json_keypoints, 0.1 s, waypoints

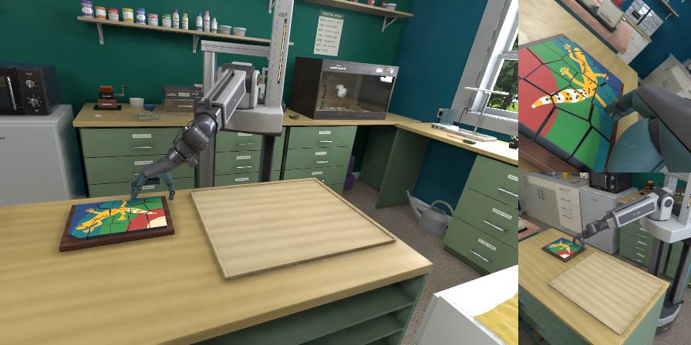R 596 -198 38, 7 -12 -99, 40 -91 14, 93, tips 15 -10 122, 24 103 119, 7 105 123, -9 31 78, -19 33 70. Base. Camera 1405 136 490, -92 0 -38, -4 100 9
{"arm": {"points": [588.0, -182.7, 157.2, 573.2, -146.3, 30.5, 618.5, -248.7, 46.3], "thumb": [15.0, -10.1, 121.9], "index": [23.8, 103.5, 119.1], "middle": [6.5, 104.9, 122.9], "ring": [-9.1, 31.4, 77.9], "little": [-18.6, 32.6, 70.1]}, "base": [0.0, 0.0, 0.000]}

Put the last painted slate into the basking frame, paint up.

{"arm": {"points": [588.3, -182.3, 157.4, 573.5, -145.9, 30.6, 618.9, -248.3, 46.4], "thumb": [15.1, -10.3, 121.6], "index": [23.6, 102.8, 118.9], "middle": [6.2, 104.4, 122.8], "ring": [-8.7, 31.1, 77.4], "little": [-18.1, 32.8, 70.5]}, "base": [0.7, 0.4, 0.000]}
